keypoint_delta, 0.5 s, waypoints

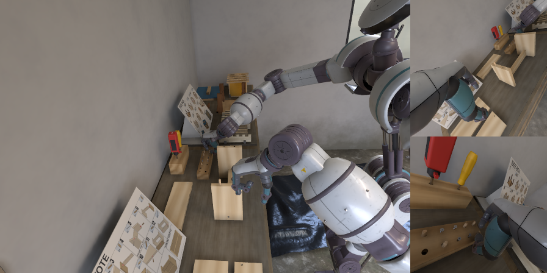R -50 824 1282, -9 99 12, -61 -15 78, 8, tips 24 38 133, 27 78 135, 9 54 93. L 87 568 621, 0 100 0, 84 0 -55, 41, tips 22 -16 154, 22 -100 155, 9 -54 93. Base. Camera 1704, -5 49 87, 100 9 0

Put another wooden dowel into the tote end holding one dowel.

R500506500t500500500i500500500m500500500 L500500500504500498496500502t500500500i500500500m500500500 B500500500
